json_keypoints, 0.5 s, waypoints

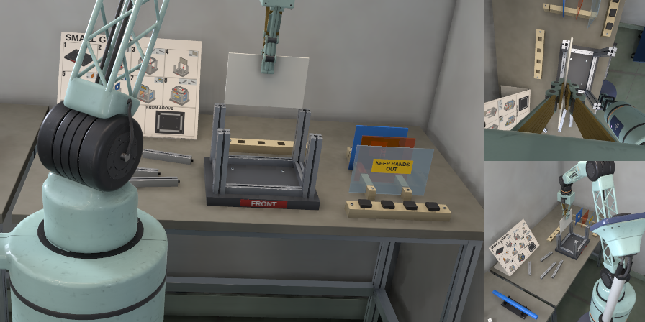R 606 -393 319, -1 0 -100, -100 1 1, 3. Base. Camera -1125 -116 888, 89 -12 -44, -9 -99 9
{"arm": {"points": [607.0, -393.2, 439.3, 617.0, -392.9, 319.2, 594.3, -392.8, 319.5]}, "base": [0.0, 0.0, 0.000]}

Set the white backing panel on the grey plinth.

{"arm": {"points": [613.9, -392.7, 331.2, 623.4, -392.6, 211.2, 603.3, -392.6, 211.2]}, "base": [0.1, 0.2, 0.000]}
